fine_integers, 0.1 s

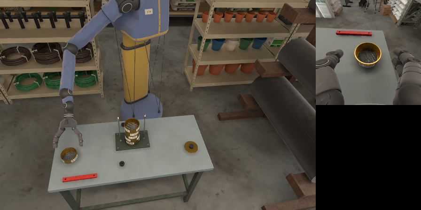R 621 -996 91, 74 -40 -54, -47 -88 1, 142, tips 0 -83 176, 15 81 178, -15 82 178. Base. Camera 1546 -1018 1345, -53 44 -73, 58 81 8
62102,-99648,9123,24919,-6179,13511,14193,0,-8292,17643,1517,8121,17839,-1517,8181,17841,0,0,0

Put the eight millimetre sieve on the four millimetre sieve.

62213,-99901,8792,24890,-6201,13483,14208,0,-8339,17649,1517,8150,17832,-1517,8175,17847,3,-3,-2
